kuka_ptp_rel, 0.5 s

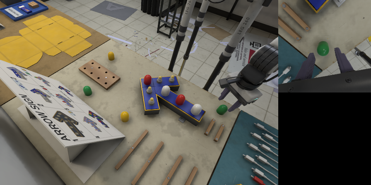R joints -100 101 103 121 87 73 10, 548 276 61, 0 -1 -100, -48 -88 0, 47. Torso joints 647. Base. Camera 1030 203 548, -48 -36 -80, -64 77 4

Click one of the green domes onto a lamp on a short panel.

PTP_REL {A1 1.15, A2 -2.66, A3 4.13, A4 -1.71, A5 3.94, A6 -2.30, A7 -0.07}
